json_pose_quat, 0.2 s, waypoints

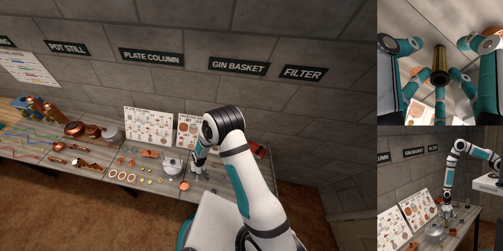R 351 305 851, 0 0 -100, 0 100 0, 63, tips 0 -53 146, 50 -16 146, 13 18 147, -26 35 146, -22 -7 148. Base. Camera 11 221 1812, 57 25 -79, 41 -91 0
{"arm": {"position": [0.351, 0.305, 0.851], "rotation": [0.001, 0.002, -1.000, 0.001], "gripper": 0.063, "thumb": [0.000, -0.053, 0.146], "index": [0.050, -0.016, 0.146], "middle": [0.013, 0.018, 0.147], "ring": [-0.026, 0.035, 0.146], "little": [-0.022, -0.007, 0.148]}, "base": [0.000, 0.000, 0.000]}

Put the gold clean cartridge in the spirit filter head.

{"arm": {"position": [0.349, 0.303, 0.850], "gripper": 0.062, "middle": [0.011, 0.016, 0.147], "little": [-0.021, -0.007, 0.147]}}
